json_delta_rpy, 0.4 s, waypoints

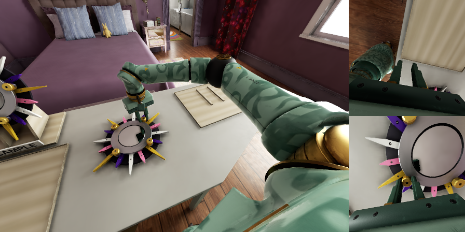R 610 -168 48, 0 0 -100, 2 100 0, 24. L 414 276 164, -1 0 -100, 96 -27 -1, 24. Base. Head -37 46. Camera 210 -49 467, 55 -42 -72, -60 -80 0

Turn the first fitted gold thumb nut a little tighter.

{"right": {"position": {"x": 1.1, "y": 0.8, "z": -4.6}, "rotation": {"roll": 0.0, "pitch": 0.0, "yaw": -11.1}, "grip": 0.15}, "left": {"position": {"x": 0.7, "y": 0.2, "z": -0.5}, "rotation": {"roll": 0.0, "pitch": 0.1, "yaw": 0.0}}, "base": {"forward": 0.1, "left": 0.0, "turn_left": 0.0}}
